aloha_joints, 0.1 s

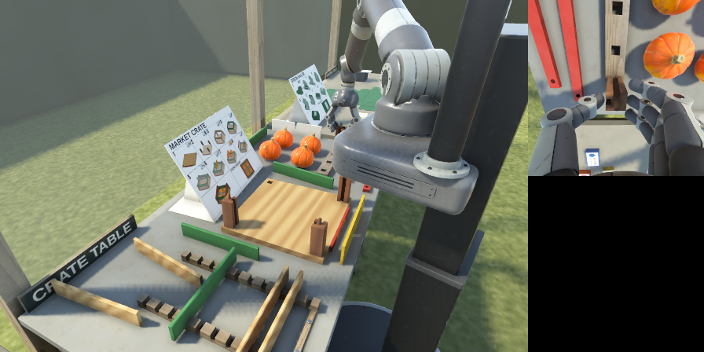R joints 50 62 -4 73 -6 52 -85, 482 -524 127, 5 1 -100, 97 24 5, 38, tips 0 -32 176, 30 29 178, 0 29 178, -30 29 178. Torso joints 917. Base. Camera -151 740 677, 57 -65 -51, -76 -65 -2
[0.874, 1.079, -0.064, 1.267, -0.098, 0.914, -1.489, 0.25, 0.000, -0.032, 0.176, 0.030, 0.029, 0.178, 0.000, 0.029, 0.178, -0.030, 0.029, 0.178, 0.917, 0.000, 0.000, 0.000]

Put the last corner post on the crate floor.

[0.877, 1.118, -0.058, 1.254, -0.087, 0.878, -1.480, 0.14, 0.000, -0.022, 0.176, 0.030, 0.025, 0.178, 0.000, 0.023, 0.177, -0.030, 0.024, 0.178, 0.917, 0.000, 0.000, 0.000]
